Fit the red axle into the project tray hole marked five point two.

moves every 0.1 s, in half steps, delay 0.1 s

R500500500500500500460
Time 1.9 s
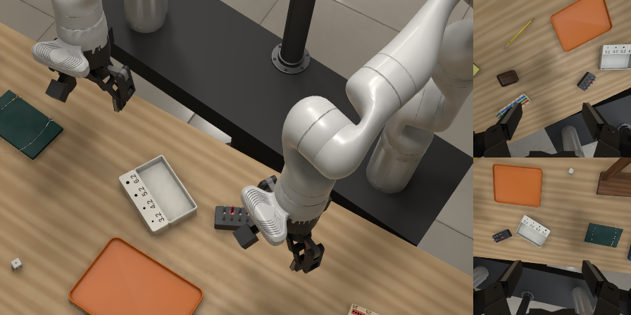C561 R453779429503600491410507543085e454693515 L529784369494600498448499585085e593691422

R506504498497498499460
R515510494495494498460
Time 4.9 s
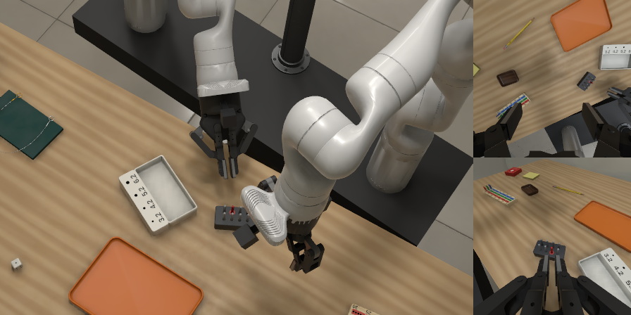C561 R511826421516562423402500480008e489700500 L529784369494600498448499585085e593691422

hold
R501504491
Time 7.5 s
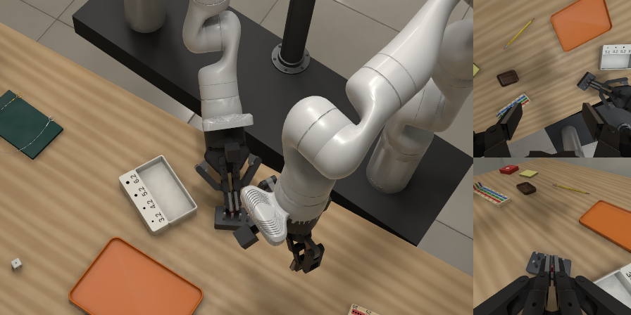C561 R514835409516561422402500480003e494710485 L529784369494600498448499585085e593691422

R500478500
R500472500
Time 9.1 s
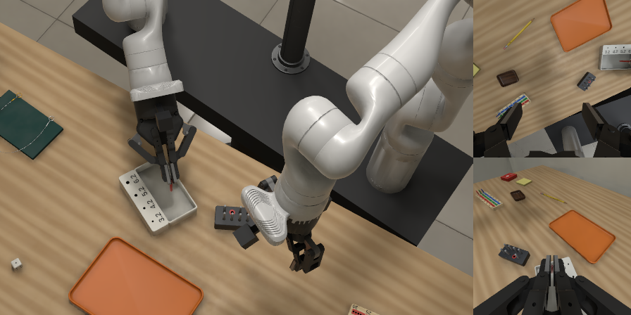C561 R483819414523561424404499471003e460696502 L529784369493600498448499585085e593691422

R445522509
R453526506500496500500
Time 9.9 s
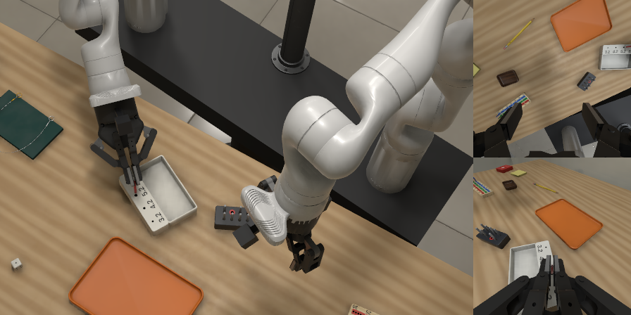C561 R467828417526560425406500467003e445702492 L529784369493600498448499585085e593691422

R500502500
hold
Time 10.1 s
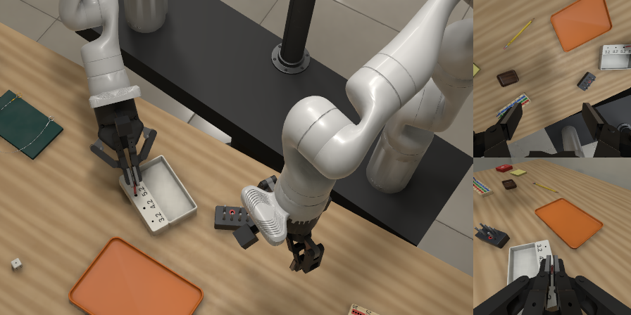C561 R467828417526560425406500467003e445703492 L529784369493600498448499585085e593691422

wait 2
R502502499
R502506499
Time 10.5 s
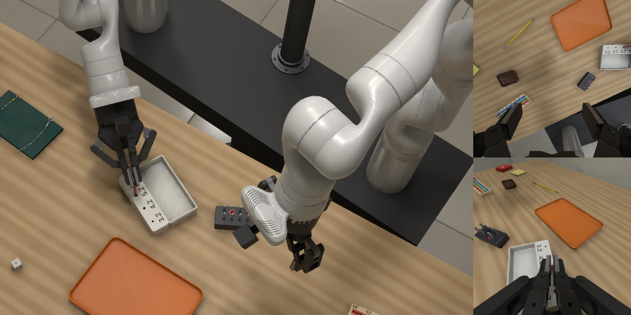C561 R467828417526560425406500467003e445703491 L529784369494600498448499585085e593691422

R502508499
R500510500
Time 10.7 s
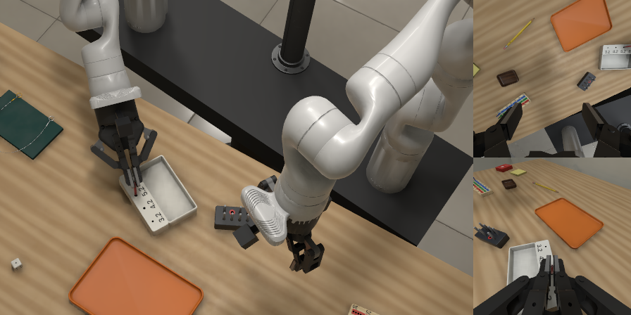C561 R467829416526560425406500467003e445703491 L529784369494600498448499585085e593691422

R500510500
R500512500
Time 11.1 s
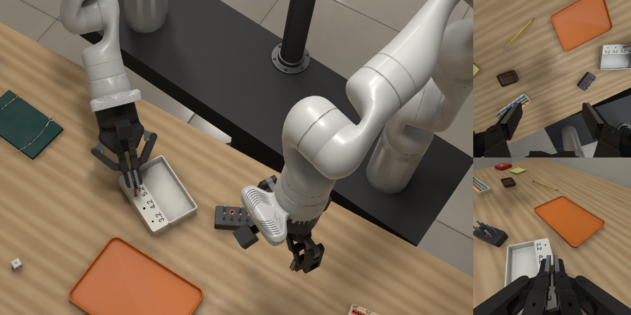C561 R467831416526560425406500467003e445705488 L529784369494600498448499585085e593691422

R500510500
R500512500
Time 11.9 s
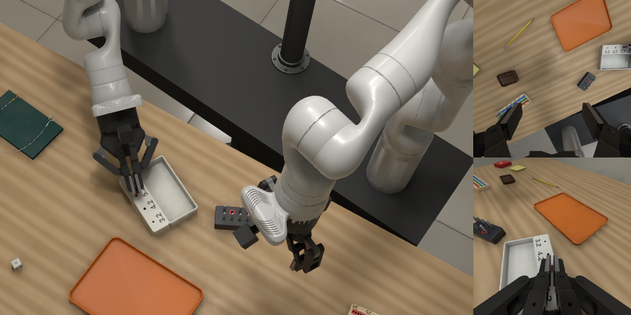C561 R468835416526560424406499467003e443709482 L529784369493600498448499585085e593691422

hold
R500500500500500500500
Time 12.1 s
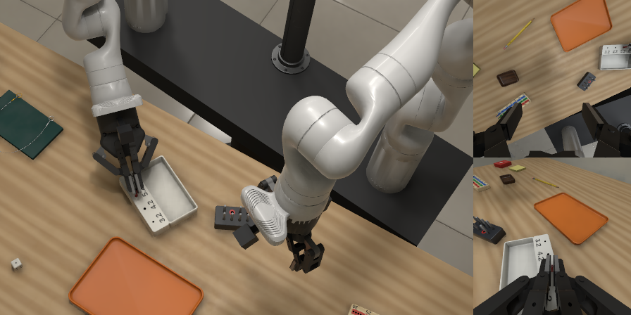C561 R468835416526560425406500467003e443709482 L529784369493600498448499585085e593691422

hold
hold
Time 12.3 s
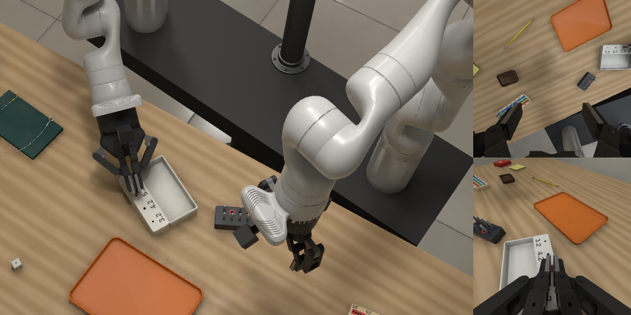C561 R468835416526560425406500467003e444709482 L529784369493600498448499585085e593691422

hold
R498500501500500500519
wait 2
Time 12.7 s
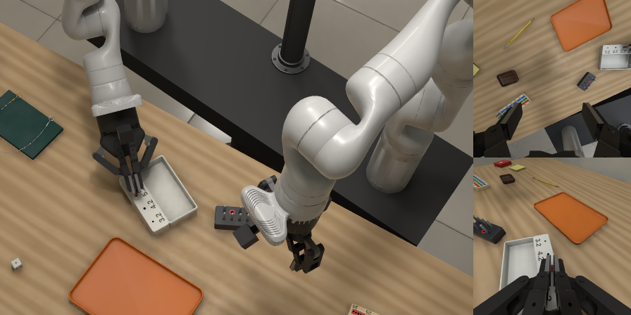C561 R468835416526560425406500467003e443709482 L529784369494600498448499585085e593691422

hold
hold
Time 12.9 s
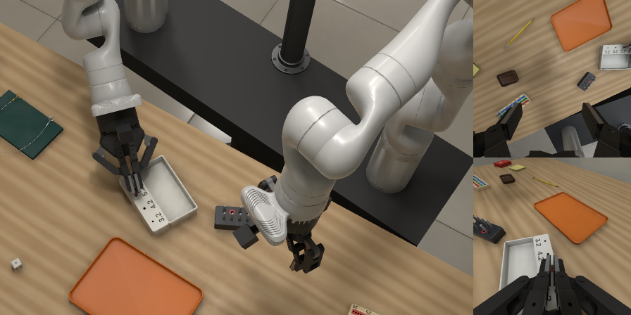C561 R467835417526560425406500467005e443709482 L529784369494600498448499585085e593691422

hold
hold
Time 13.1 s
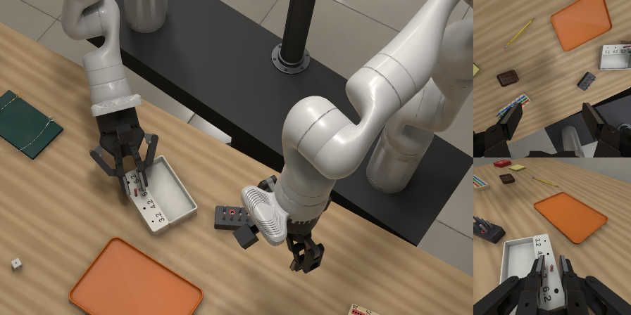C561 R467835417526560425406500467025e443709482 L529784369494600498448499585085e593691422

hold
R500496500500500500540
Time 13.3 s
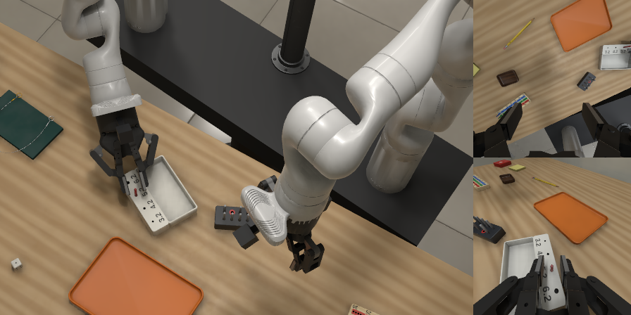C561 R467835417526560425406500467025e443709482 L529784369494600498448499585085e593691422

R500488500500500500540
R501476502500500500540
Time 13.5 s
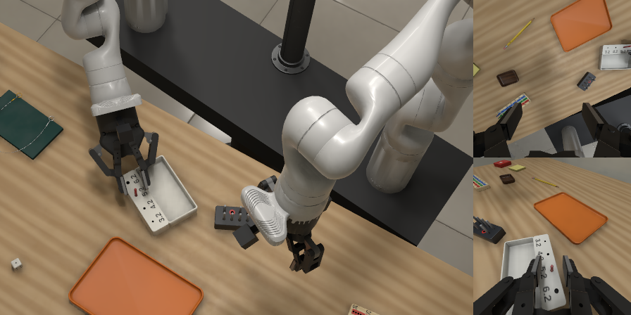C561 R467835417526560424406500467039e443708483 L529784369494600498448499585085e593691422

R500462504500500500539
R496448510
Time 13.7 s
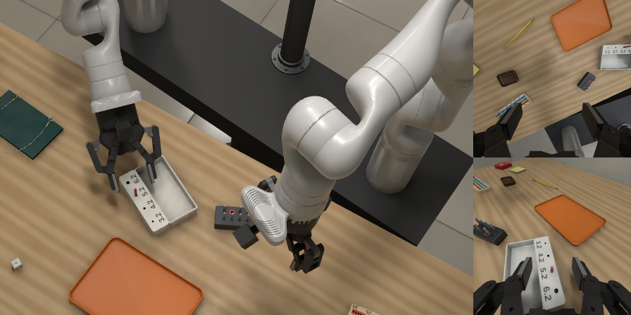C561 R468831417526560424406500467068e444706486 L529784369494600498448499585085e593691422

R492438516
R492438523
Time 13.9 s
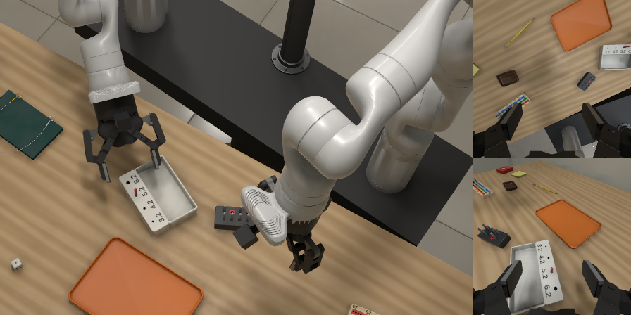C561 R467825418526560424405500467085e445702494 L529784369493600498448499585085e593691422

R490444528
R491458525
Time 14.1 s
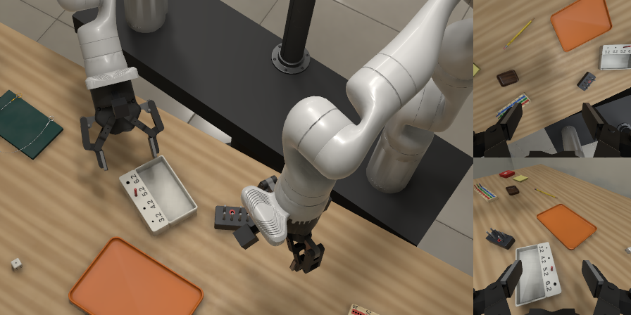C561 R466818421526560424406499467085e447697505 L529784369493600498448499585085e593691422

R494472518
R496484510
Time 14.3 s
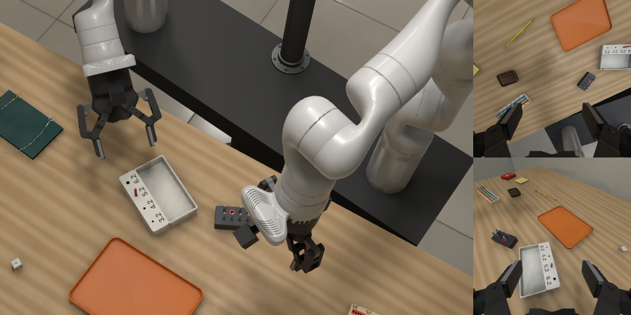C561 R465814424526560424406499467085e448694513 L529784369493600498448499585085e593691422

hold
hold
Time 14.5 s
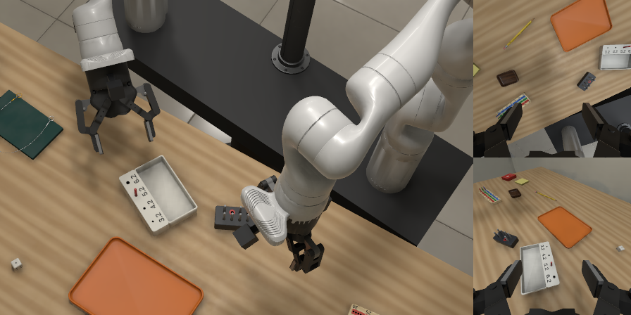C561 R464812425526560424406499467085e449693517 L529784369493600498448499585085e593691422

hold
hold
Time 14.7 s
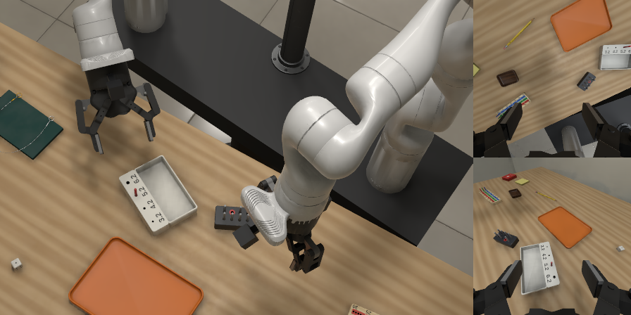C561 R464813425526560424406500467085e449693517 L529784369494600498448499585085e593691422

hold
hold
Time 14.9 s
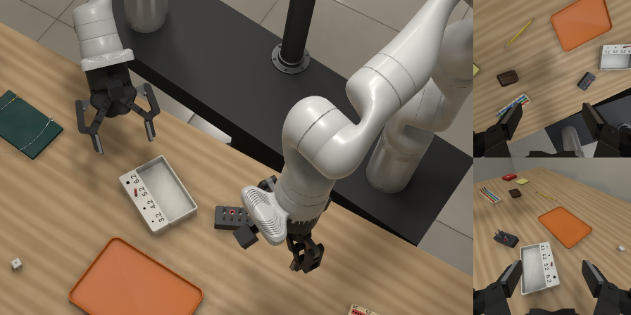C561 R464813425526560424406500467085e449693517 L529784369494600498448499585085e593691422

hold
hold
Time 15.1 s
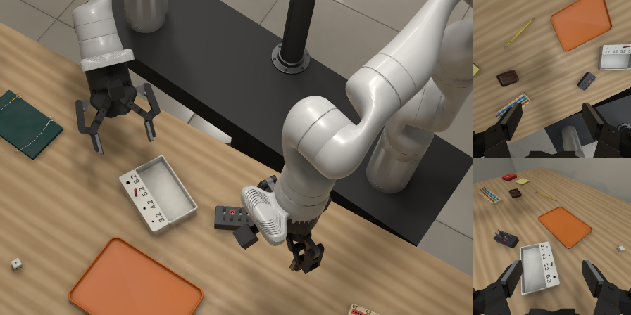C561 R465813425526560424406500467085e449693517 L529784369494600498448499585085e593691422

hold
hold
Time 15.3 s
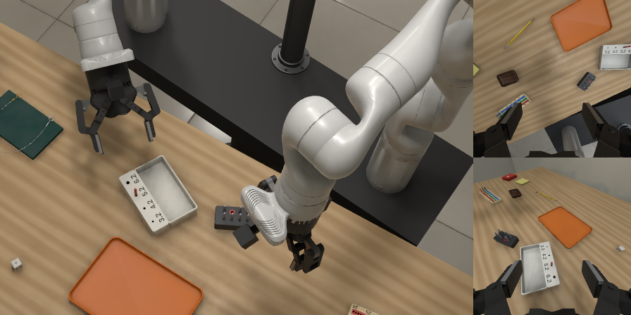C561 R465813425526560424406500467085e449693517 L529784369493600498448499585085e593691422

done
